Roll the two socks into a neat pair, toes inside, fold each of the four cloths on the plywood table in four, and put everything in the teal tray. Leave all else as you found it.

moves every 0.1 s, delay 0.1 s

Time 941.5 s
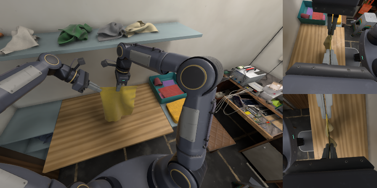C547 R464604355471595492470499595003e537539304 L443598348561577519530500405002e397548259

hold
hold
hold
hold
R501500498
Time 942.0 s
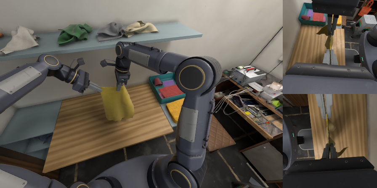C547 R464604355471595492470499595003e536539304 L443598348561576519530500405002e397548259

hold
hold
hold
hold
hold
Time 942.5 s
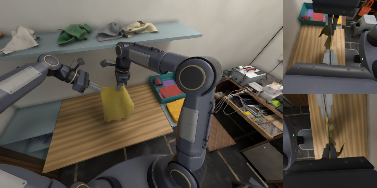C547 R464604355471595492470499595003e536539304 L443598348561577519530500405002e397548259

hold
hold
hold
hold
hold
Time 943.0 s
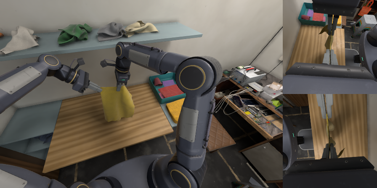C547 R464604355471595492470499595003e536539304 L443598348561577519530500405002e397548259

hold
hold
hold
hold
hold
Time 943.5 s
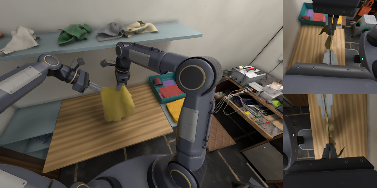C547 R464604355471595492470499595003e536539304 L443598348561577519530500405002e397548259

hold
hold
hold
hold
hold
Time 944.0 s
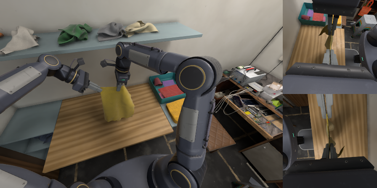C547 R464604355471595492470499595003e536539304 L443598348561577519530500405002e397548259

hold
hold
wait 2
R499504497499504505500 L501500499499496503500
R497508495498507511500 L501501500497492506500
R497510494498508514500 L502500499497489507500
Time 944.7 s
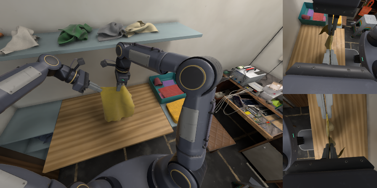C547 R464605354469595492472499596003e538539304 L443598348560577520532500405002e398548259

R497509495498508513500 L502500499497489507500
R496508495498508513500 L500500500497489507500
R495508496498508513500 L501500500497490507500
R495507497498508513500 L501500499497490507500
R495507497498508513500 L501500499496489507500
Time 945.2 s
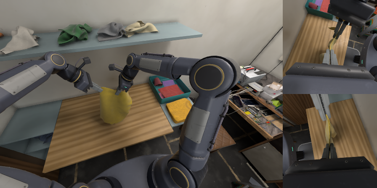C547 R461610352444583495488499599003e547538302 L444598349544586526551499414002e404543256

R495506497499508513500 L501500499495488507500
R494506497501508512500 L502500499495487507500
R494505498501508512500 L503499499494486506500
R494504498501508512500 L503500499494485505500
R494504498501509512500 L503500499494485506500
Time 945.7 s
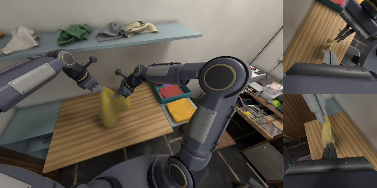C547 R458613351428569502502498600003e552538302 L444599349529592525568499427002e408541258

R494504498501508512500 L503500499494486506500
R495503498501508512500 L503500499494487506500
R495503499501508512500 L503500499494486505500
R494503499502507510500e527523525 L504500499494486504500
R495504498502506508500e530532532 L503500500494487503500
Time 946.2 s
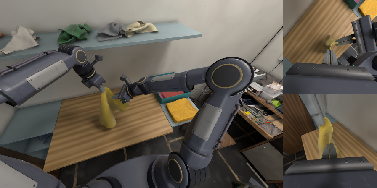C547 R454616351415551517519499598003e562545309 L445599349512597519586500449002e414540264

R493509496501504506500e535549543 L503500500495488502500
R495504497501504506500e541569549 L503499499495489502500
R499496502502505507500e540579543 L503499499495489501500
R501495503503505507500e527575533 L503499499495488501500
R498496503503506508500 L503500499495487502500
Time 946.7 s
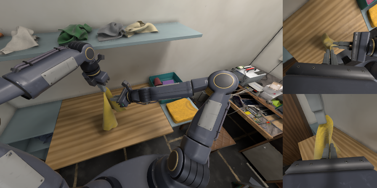C547 R452618350412541524526499596003e578570327 L447599349505599512594499467002e417541268

R496497504503507508500 L503499499494487502500
R496498504503506508500 L503499499494487502500
R496499503503506508500 L503500499494487502500
R497499502502505506500 L503500499495490501500
hold
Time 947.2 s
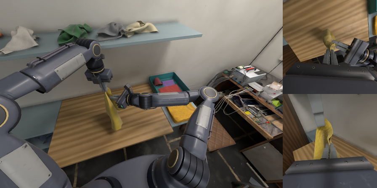C547 R451617353411526537538499593003e581604338 L449599349500600501600500493002e422543275

L500499498500499500500
hold
hold
hold
hold
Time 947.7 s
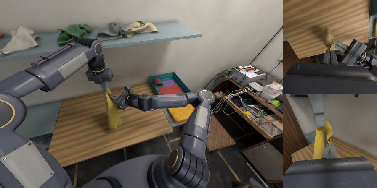C547 R451617353411525538539499592003e580605339 L449599349500600500600500495002e422543275

R499499500
hold
hold
hold
hold
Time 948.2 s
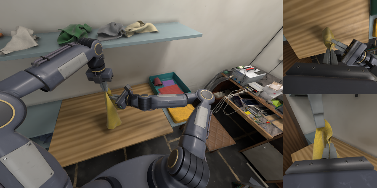C547 R450617354411525538539499592003e580605339 L449599349500600500600500495002e422543275

hold
hold
hold
hold
hold
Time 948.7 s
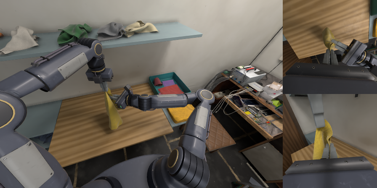C547 R450617354411525538539499592003e580605339 L449599349500600500600500495002e422543275

hold
hold
hold
hold
hold
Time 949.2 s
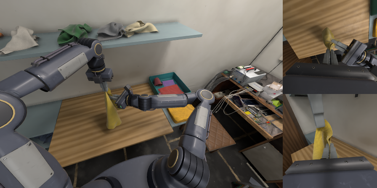C547 R450617354411525538539499592003e580605339 L449599349500600500600500495002e422543275

hold
hold
hold
hold
hold
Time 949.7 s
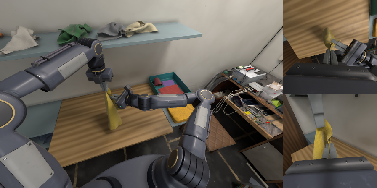C547 R450617354411525538539499592003e580605339 L449599349500600500600500495002e422543275

hold
hold
hold
hold
hold
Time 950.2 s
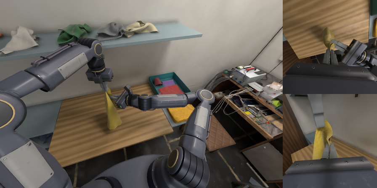C547 R450617354411525538539499592003e580605339 L449599349500600500600500495002e422543275

hold
hold
hold
hold
hold
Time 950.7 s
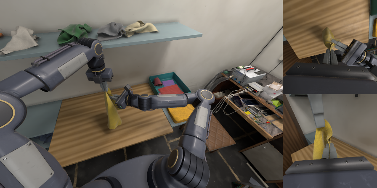C547 R450617354411525538539499592003e580605339 L449599349500600500600500495002e422543275

hold
hold
hold
hold
hold
R500500498500500500510
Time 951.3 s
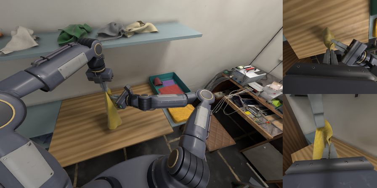C547 R450617354411525538539499592003e580605339 L449599349500600500600500495002e422543275

R500499498500500500507
hold
hold
R500499499500500500510
R501499499
R503499498500500500516
